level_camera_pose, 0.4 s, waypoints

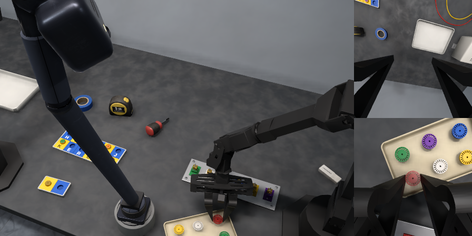R 101 862 483, -5 92 -39, -100 -3 6, 25. L -484 592 974, -1 100 -3, -98 0 21, 66. Camera 1686, 0 72 69, 100 0 0
R525716371495592461400497506025 L379648494499600497402500521066

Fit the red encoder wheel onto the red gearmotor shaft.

R530704378497592460400499506020 L379648493
